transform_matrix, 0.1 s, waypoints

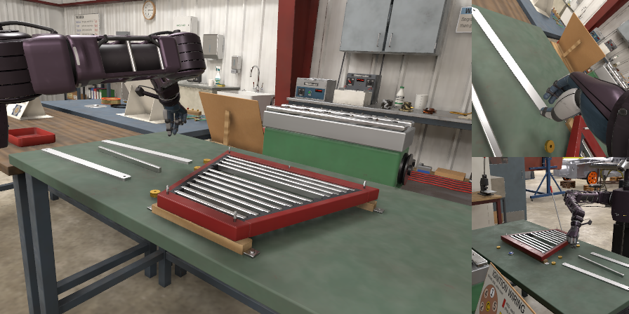R 626 -58 115, 0 0 -100, 97 25 0, 15, tips 12 26 105, 20 53 105, 6 53 105, -8 34 55, -18 33 50. Base. Camera -238 -686 335, 88 40 -27, 43 -90 7
matrix: -0.253 0.967 -0.002 0.626 0.967 0.253 0.000 -0.058 0.001 -0.002 -1.000 0.115; gripper: 0.015; thumb: 0.012 0.026 0.105; index: 0.020 0.053 0.105; middle: 0.006 0.053 0.105; ring: -0.008 0.034 0.055; little: -0.018 0.033 0.050
base: 0.000 0.000 0.000

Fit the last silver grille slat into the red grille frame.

matrix: -0.254 0.967 -0.002 0.626 0.967 0.254 0.002 -0.059 0.002 -0.002 -1.000 0.115
base: -0.008 0.006 0.033
